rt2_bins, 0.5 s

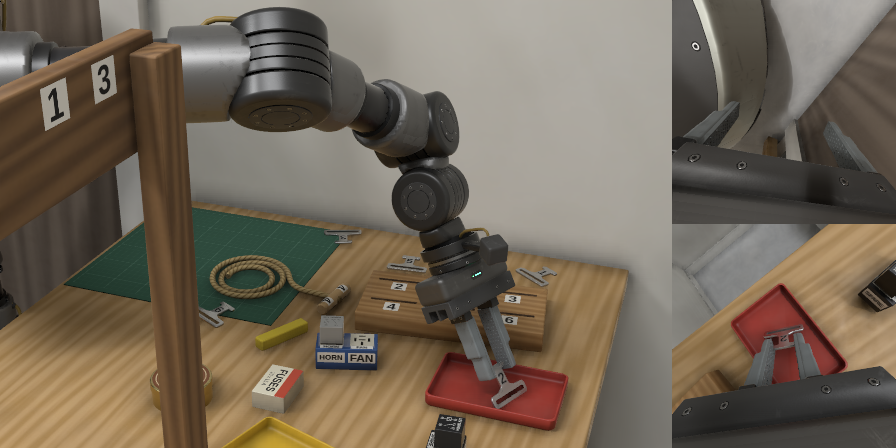R 686 -332 821, 28 -44 -86, -85 -53 0, 26. L 79 301 274, 10 3 -99, 22 97 5, 110. Camera 310 -1272 1466, 18 89 -42, 98 -20 0

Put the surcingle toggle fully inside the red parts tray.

0 124 134 115 128 128 128 207 128 128 128 128 128 128 0
